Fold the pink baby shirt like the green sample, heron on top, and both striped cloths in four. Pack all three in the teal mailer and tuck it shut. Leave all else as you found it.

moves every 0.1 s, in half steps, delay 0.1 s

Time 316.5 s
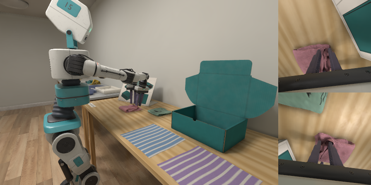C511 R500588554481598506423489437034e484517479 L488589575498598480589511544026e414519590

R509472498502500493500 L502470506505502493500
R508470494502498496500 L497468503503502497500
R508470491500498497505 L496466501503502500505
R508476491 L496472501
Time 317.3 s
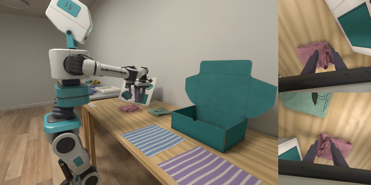C511 R503579552487599508424495436044e487514475 L487579576501599484590506544044e412515594

R500500500 L500500500
R498502501
R497508503500500503500 L500506497
R497516503498500504511 L500516497498500501504
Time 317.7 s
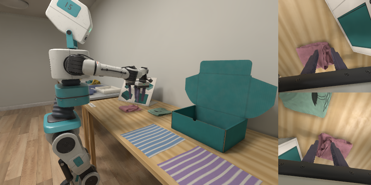C511 R503579552487599508423495436044e487514476 L488579576501599484590506544044e412515593

R495524507499502506500 L500526497495500504500
R494530508498502507500 L502530496494500505500
R494534508496502508500 L502534493494500505500
R492532509499502508511 L502532493494498502505
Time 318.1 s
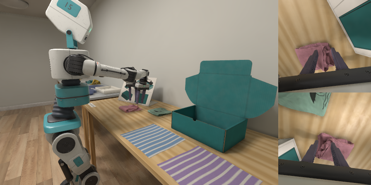C511 R502584553483598507423491437055e485515479 L488584576499598481590509543048e413517591

R494524508499502506500 L502526496494498502500
R495518504498502504500 L500518497
R498510501
L500502500
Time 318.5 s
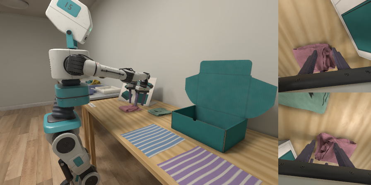C511 R501590554477597506423486438066e480517485 L488590574497597477589513544053e415519588

L500500500500500500500
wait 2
R500502500 L502502499
R500504500 L502504499
R500508500 L500506500
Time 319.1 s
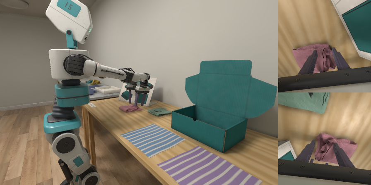C511 R501590554478597506423486438066e480517485 L488590574497597477589513544053e415520588

R501510502 L500510500
R500510500 L500512500
R500510500 L500510500
R500512500 L500510500
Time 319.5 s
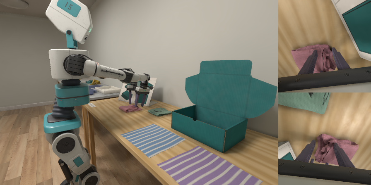C511 R501592554477597506423486438066e479518485 L488592574497597477589513544053e415520588

R500512500 L500512500
R501510502 L500512500
R501510502 L500510500
R500510500 L500510500498500501500
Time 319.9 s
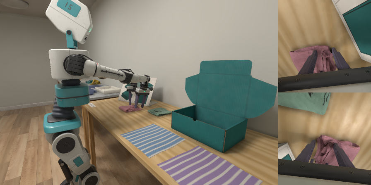C511 R501594555477597506423486438066e478518487 L488594574497597477589513544053e416521587

R502512499 L500512500
R502512499 L500512500
R500512500 L500512500
R498510501 L500510500
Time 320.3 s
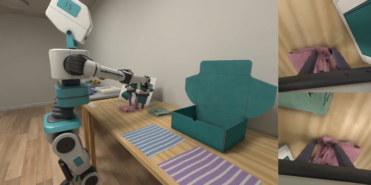C511 R501596554477597506423486438066e477519487 L488597574496597476589514544053e416522586

R498500501 L500500500
hold
R500500500
hold
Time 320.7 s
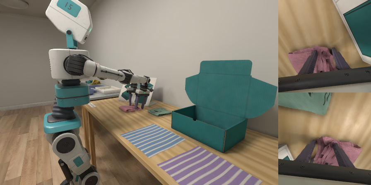C511 R501596554478597506423486438066e478519487 L488597574496597477589514544053e416522586

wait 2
R500502500
R498504501 L500502500
R498506501
R498508501 L499504498
R497508500502500499494 L499504498500500500496
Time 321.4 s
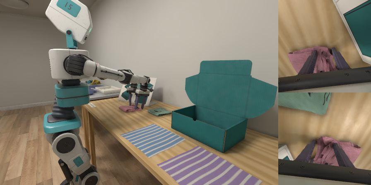C511 R501597554478597506423486438065e478519487 L488597574496597477589514544054e416522586

R496508498 L497504497
R495506497500500503490 L496504498501500502492
R492506496 L495504497
R492506496500500500490 L495502497498500501494
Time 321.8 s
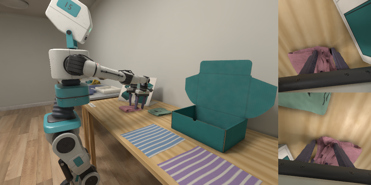C511 R500597554478597506422486438056e479520485 L488597574497597478589513544046e415522587

R495504497 L495502497
R497504497500500500495 L496502498498500501497
R495506497 L496502498
R496506498500500500495 L496502498500500500495
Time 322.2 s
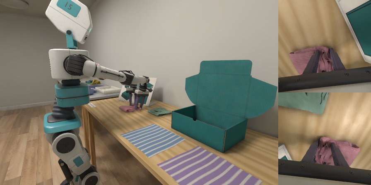C511 R499597553478597506423486438045e481521483 L487597573496597477589514544037e415523587

R495506497 L496502498
R496506498500500500495 L497502500500500500497
R497508497 L496502498
R496508498502500499495 L496504498500500500495
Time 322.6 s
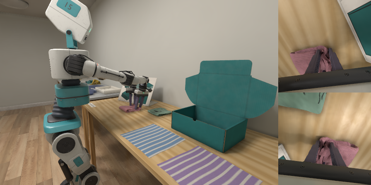C511 R498597553477597506423486438036e481521482 L486597573496597477589514544030e414523588

R495508497 L496504498
R496508495500500500495 L496504498500500500496
R496508495 L496504498
R496508498500500500495 L497504500500500500496
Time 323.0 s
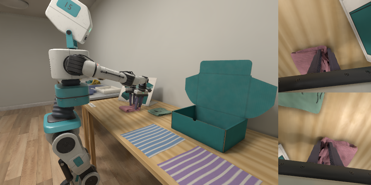C511 R497596552478597506423486438027e482522480 L485597572497597477589513544022e413523589

R495508497 L496504498
R496508495500500500494 L496504498500500503494
R496508495 L496504498
R496508495500500500494 L496504498500502500496
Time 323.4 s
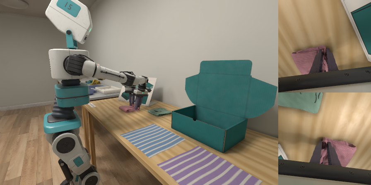C511 R496596551478597506423486438018e483522478 L484597572496597477589514544014e412524590

R495508497 L494504499
R495508497500500500494 L494506499500500500496
R496508495
R496508495500500500496 L497506500501500502497
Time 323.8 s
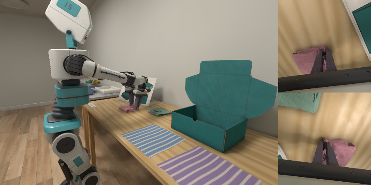C511 R496596551478597506423486438010e484523477 L483597572497597477589514543009e411524591

R496508495 L494504499
R496508495 L494504499
R495506494 L494506499
hold
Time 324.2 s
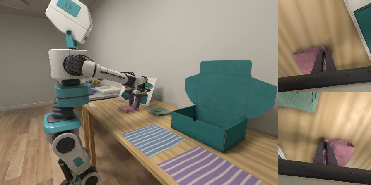C511 R495596550478597507423487438009e485523475 L483597571496597477589514543008e410524591

L497504500
hold
L498506501
R497508497
hold
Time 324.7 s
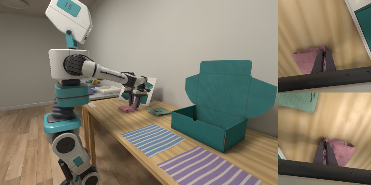C511 R495596550478597507423487438009e485523475 L482597571496597477589514543008e410524591

hold
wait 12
R500502497 L498500501
R502496499 L498494501
R502486499499500498500 L501482502502498499500
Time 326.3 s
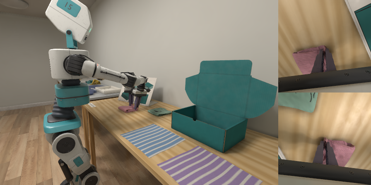C511 R495595550478597507423486438008e485523475 L482596571496597477589514543008e410524592

R501474502500500497500 L503470503
R504466502 L503464503500500497500
R505466503500500497500 L504464502502500496500
R505468503502502496500 L505464503
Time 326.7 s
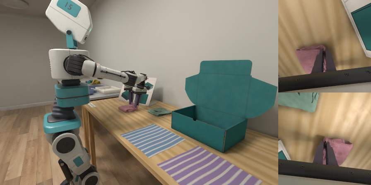C511 R495589550479598507422488438008e486520474 L483589571499598478589511544008e409521594

R505468503502500496500 L505464503503500497500
R505468503502500496500 L504466502502500496500
R505468506503500495500 L504466505503500495500
R507468505503500495500 L505466503503500495500
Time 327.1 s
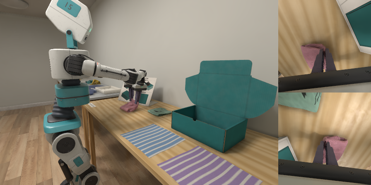C511 R496582551483598509422492438008e488517473 L484581572502598480589507544008e408518596

R508468504503500495500 L505466503503498495500
R508468504505500493500 L504464502503498495500
R505466503505500493500 L501464502505500493500
R504466502506500492500 L501466502506502492500
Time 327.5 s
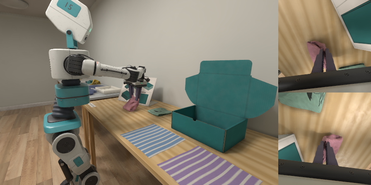C511 R498574552488598512421498438008e490514471 L485573573506598484589502545008e407514598

R504468502505500491500 L503466503505502491500
R503476503505500493500 L504474502505500493500
R501486502502498496500 L503486500502500496500
R503494500 L500494500
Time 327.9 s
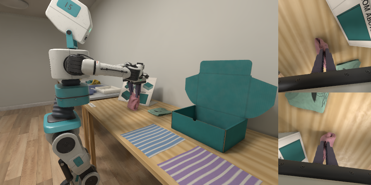C511 R498569552493599515422504438008e491511468 L485568573512598487589495544008e405512600

R500498500502500499500 L500498500500500500500
hold
hold
hold
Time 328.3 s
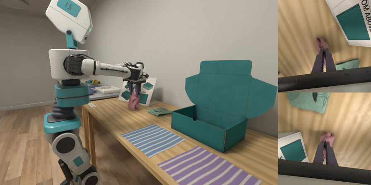C511 R498568552494598516422505438008e492511468 L485567573512598487590495544008e405512600

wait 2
L500500500502500499500
B496500500
B485500500
B470500500
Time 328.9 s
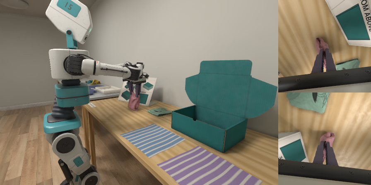C511 R498569552493598516422505438008e489511467 L485568572512598487589495544008e403512599

R496496498 L496496498 B460500499
B461500499
B471500500
B487500500
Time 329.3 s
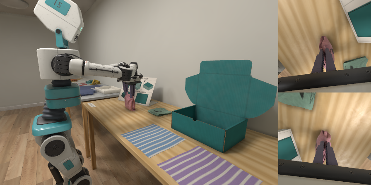C511 R483568543494598516422505438008e476511458 L470567563512598488590494544008e390512590

hold
hold
hold
hold
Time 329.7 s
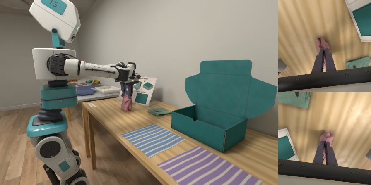C511 R483569542494598516422505438008e475511458 L470568563512598487590495544008e389512590

hold
hold
hold
hold
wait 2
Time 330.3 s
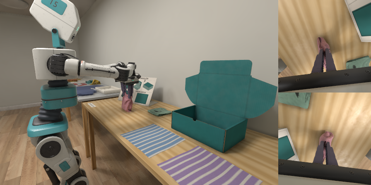C511 R483569542494598516422505438008e475511458 L469567563512598487590495544008e389512590

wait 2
R501498502502500496500 L501498502502500496500
R504496502505500493500 L501496502505500493500
R505494503508498488500 L504494502507500489500
R505494503510498484500 L508494504510500484500
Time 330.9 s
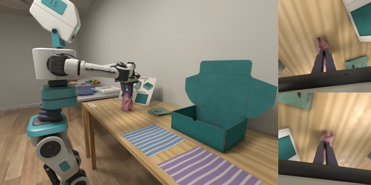C511 R483568543499598519423511438008e476511456 L470567563517598490589489544008e388512592

R507494505513498481500 L507496505513500481500
R507494505513498481500 L504496505513500481500
R507498502512498480500 L504498505513500481500
R505500503512500480500 L505500503513502481500
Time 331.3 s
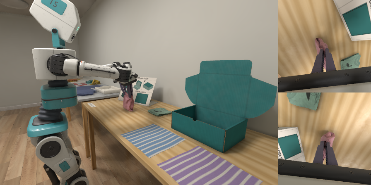C511 R485567544513595529426529439008e478512450 L471566564531595500586472542008e383513595

R505502503512500480500 L505502503513502481500
R504504502514498479500 L503502503515502480500
R501504502512498480500 L501504502515500480500
R502506499510500481500 L501508502512500483500
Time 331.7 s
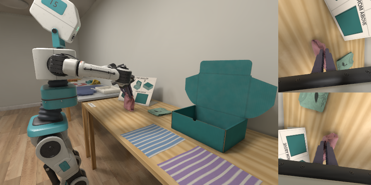C511 R486567544527589537433545442008e479514445 L472566565545589510581455537008e378515597

R499512498510500484500 L500514500510500484500
R495520497510500487500 L495520497510500487500
R491528495508500488500 L489528493508498488500
R489532493507502489500 L488532492507498489500
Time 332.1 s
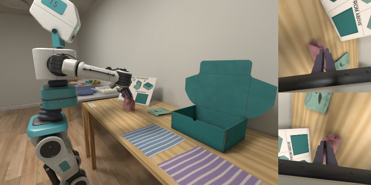C511 R484572544537582543438557445008e479518442 L471571564555582516575443534008e374520598

R492526494505502493500 L489528493505500493500
R493518495503500495500 L493516495502500496500
L496508495500500497500
R497502500500500500500
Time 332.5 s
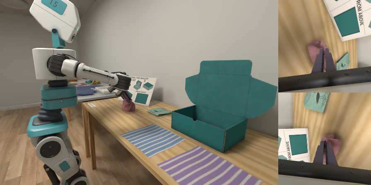C511 R483576543541579545441561447008e478522440 L469575563558580518573440533008e372523598

hold
hold
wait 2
R503492500 L503492503502500499500
R505484503502500499500 L505484506
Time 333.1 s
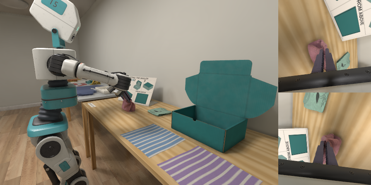C511 R483575543540580545440560447008e478521441 L469574563558579518573439533008e372523598

R511476507503500495500 L511474507503500495500
R516468510505500493500e504484502 L516468510506498492500e507484502
R521466514508500491500e504484502 L520468515507498489500
R525470515508502488500e503490500 L524470517508498488500
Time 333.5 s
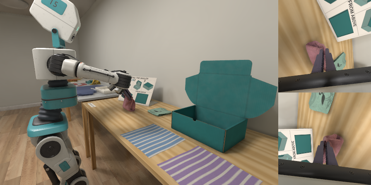C511 R486569545544576548443565450008e479519441 L473568565562575521569434531008e373520598

R527474517510502484500 L528474518510498484500
R529474520513502481500 L529474520512498480500
R524482517513502484500 L524482517510500484500
R517490512508502488500 L516490510507500489500
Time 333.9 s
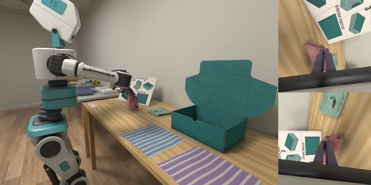C511 R492563549554565553451576457008e479519441 L479563569571565527560424526008e373521598

R508496506505500493500 L508496506505498493500
hold
L500498500
hold
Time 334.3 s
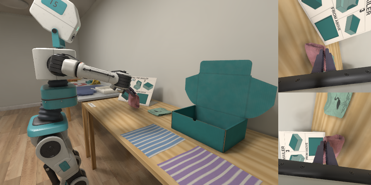C511 R493563549556563555453578458008e479520441 L480562570572563529558422525008e373521598

hold
hold
hold
hold
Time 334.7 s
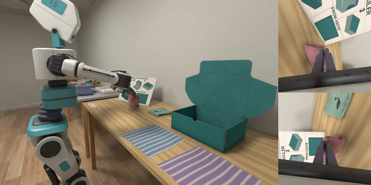C511 R493563549555563555453578458008e479520441 L480562570572563529558422525008e373521598

L501500502
hold
hold
hold
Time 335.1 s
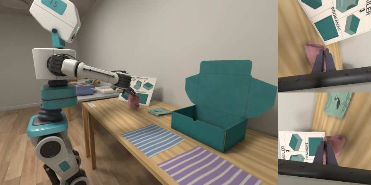C511 R493563549555563555453578458008e479520441 L480562570572563529558422525008e373521598

hold
hold
hold
hold
